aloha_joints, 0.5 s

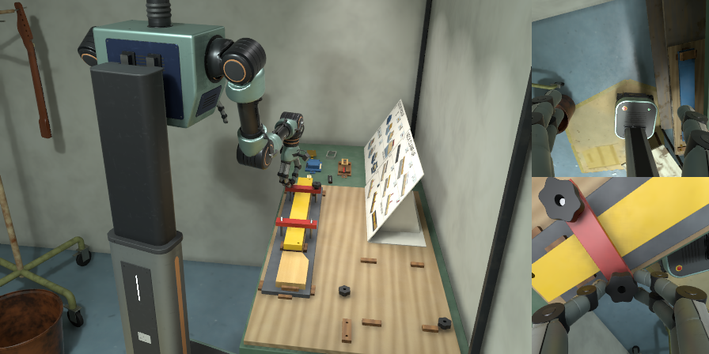R joints 15 -4 80 -4 -95 -165, 505 -213 116, 0 0 -100, -97 24 0, 29, tips 0 -23 146, 12 23 148, -12 22 147. L joints 38 -7 76 -6 -114 92, 593 181 288, 0 0 -100, 0 -100 0, 126, tips 0 75 145, 12 -74 147, -12 -74 147. Torso joints 901. Base. Camera -1102 -833 936, 83 37 -42, 41 -91 0
[0.661, -0.129, 1.335, -0.112, -1.993, 1.602, 1.00, 0.000, 0.075, 0.145, 0.012, -0.074, 0.147, -0.012, -0.074, 0.147, 0.269, -0.066, 1.391, -0.065, -1.658, -2.883, 0.23, 0.000, -0.023, 0.146, 0.012, 0.023, 0.148, -0.012, 0.022, 0.147, 0.901, 0.000, 0.000, 0.000]

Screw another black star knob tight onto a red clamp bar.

[0.660, -0.129, 1.335, -0.112, -1.993, 1.602, 1.00, 0.000, 0.075, 0.145, 0.012, -0.074, 0.147, -0.012, -0.074, 0.147, 0.271, -0.063, 1.388, -0.060, -1.659, -2.471, 0.09, 0.000, -0.006, 0.140, 0.012, 0.008, 0.142, -0.012, 0.009, 0.143, 0.901, 0.000, 0.000, 0.000]
